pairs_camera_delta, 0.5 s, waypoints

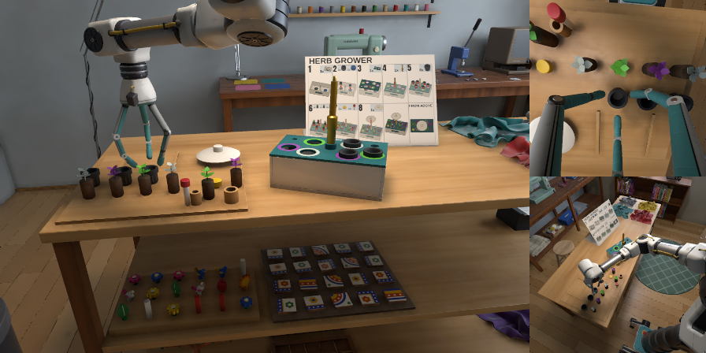R -294 -42 930, 1 91 41, -94 -12 31, 55, tips 0 -34 200, 29 17 199, -30 17 199. Base. Camera 408, -2 -91 -41

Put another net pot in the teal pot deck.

position x=-2 y=+18 z=+8 grip=+1 thumb thumb_x=+0 thumb_y=+0 thumb_z=+0 index index_x=+0 index_y=+0 index_z=+0 middle middle_x=+0 middle_y=+0 middle_z=+0 | base forward=+0 left=+0 turn_left=+0.0
